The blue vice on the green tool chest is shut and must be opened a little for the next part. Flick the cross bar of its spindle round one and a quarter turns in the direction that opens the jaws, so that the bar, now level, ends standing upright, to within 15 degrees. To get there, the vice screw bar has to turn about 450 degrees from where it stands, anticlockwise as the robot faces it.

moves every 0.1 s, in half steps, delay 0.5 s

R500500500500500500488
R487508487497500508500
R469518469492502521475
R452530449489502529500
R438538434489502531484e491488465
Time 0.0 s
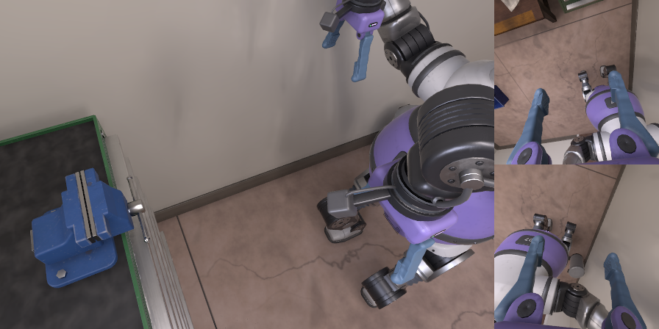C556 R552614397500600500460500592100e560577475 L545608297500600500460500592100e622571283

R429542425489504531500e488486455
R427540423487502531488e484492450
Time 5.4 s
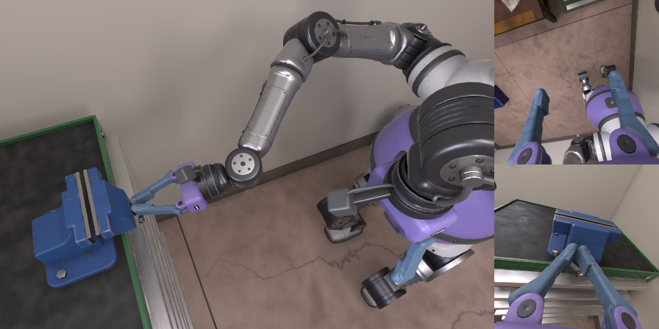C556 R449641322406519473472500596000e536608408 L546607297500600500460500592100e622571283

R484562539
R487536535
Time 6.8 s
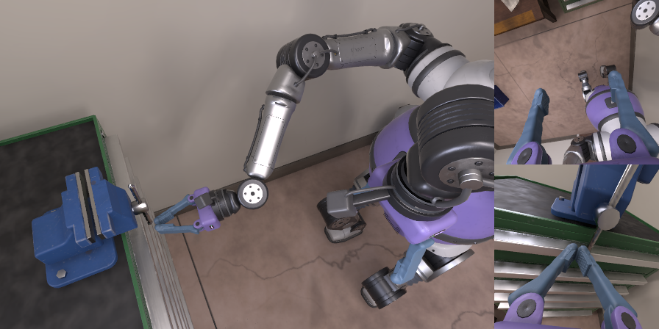C556 R455668326406519472471500596000e533620407 L545608297500600500460500592100e622571283

R518498504500502500540
R506500501500500500539
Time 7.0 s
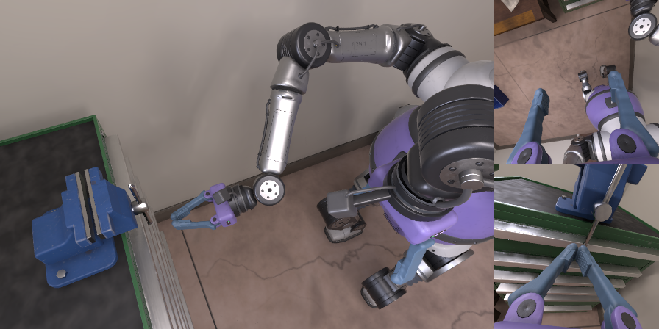C556 R464667329406519471471500596000e533615410 L545608297500600500460500592100e622571283

hold
hold
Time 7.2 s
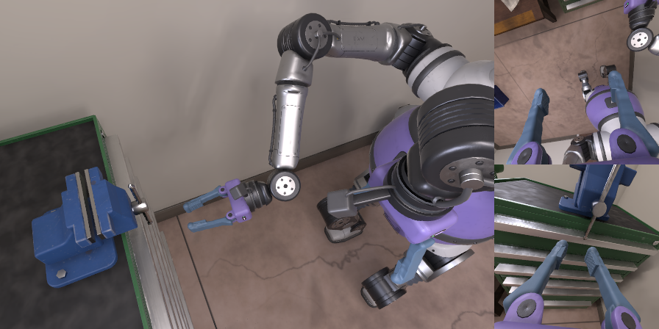C556 R472666331406519471470500596045e533612412 L545607297500600500460500592100e622571283

hold
hold
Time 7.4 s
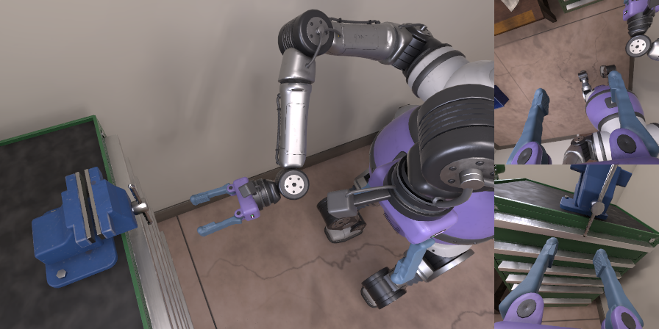C556 R475666331406519472471500596074e533610413 L545608297500600500460500592100e622571283

hold
hold
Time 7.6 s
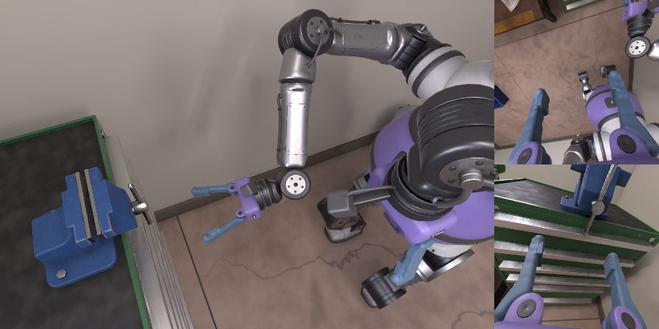C556 R476666331406519472471500596100e533610413 L545608297500600500460500592100e622571283

hold
hold
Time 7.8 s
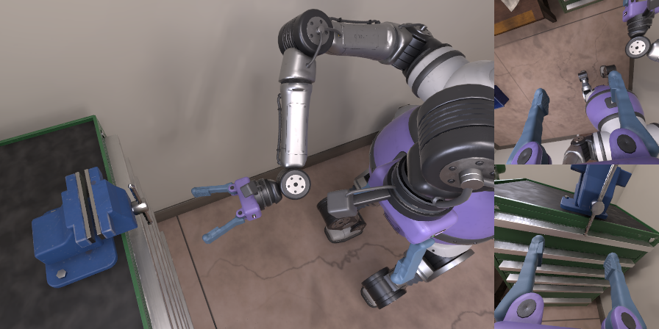C556 R476666331406519472471500596100e533610413 L545608297500600500460500592100e622571283

hold
hold
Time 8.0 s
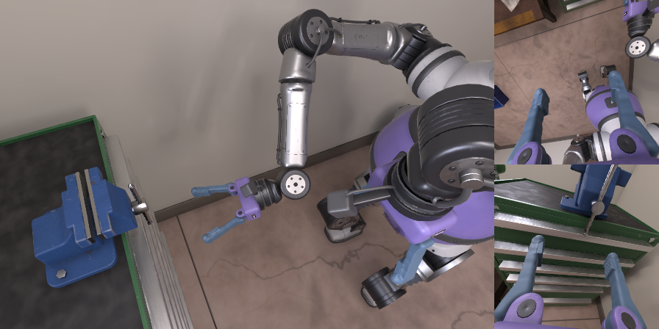C556 R476666331406519472471500596100e533610413 L545608297500600500460500592100e622571283

hold
hold
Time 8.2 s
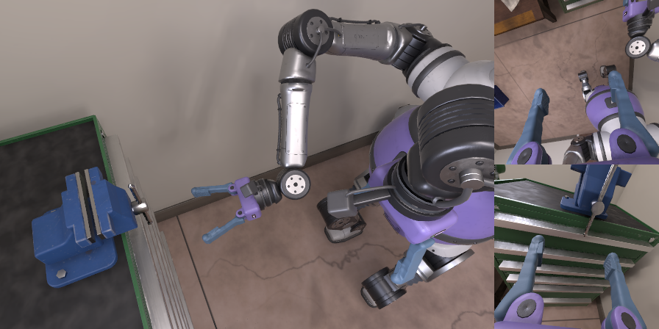C556 R476666331406519472471500596100e533610413 L545608297500600500460500592100e622571283

hold
hold
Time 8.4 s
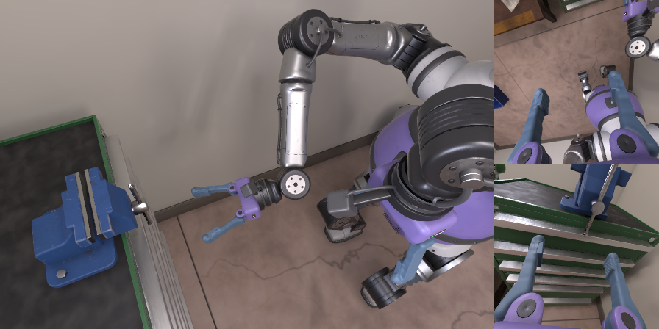C556 R476666331406519472471500596100e533610413 L545608297500600500460500592100e622571283

done
